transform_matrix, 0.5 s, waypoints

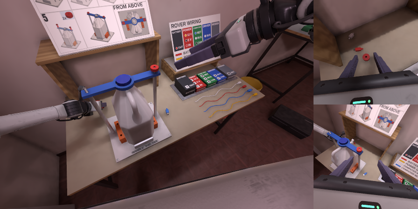R 478 -183 406, 55 52 -65, 68 -73 0, 94. L 651 242 45, 67 -5 -74, -8 -100 0, 60. Base. Head -11 52. Camera 144 -15 613, 61 -12 -78, -20 -98 0
right matrix: 0.475 0.685 0.553 0.478 0.444 -0.729 0.521 -0.183 0.760 -0.002 -0.650 0.406; gripper: 0.094
left matrix: 0.741 -0.084 0.666 0.651 -0.065 -0.996 -0.052 0.242 0.668 -0.005 -0.744 0.045; gripper: 0.060
base: 0.000 0.000 0.000
head: -0.199 0.901

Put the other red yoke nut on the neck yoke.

right matrix: 0.474 0.685 0.553 0.478 0.444 -0.729 0.522 -0.183 0.760 -0.002 -0.650 0.406
left matrix: 0.740 -0.083 0.668 0.668 -0.065 -0.997 -0.052 0.241 0.670 -0.006 -0.743 0.019
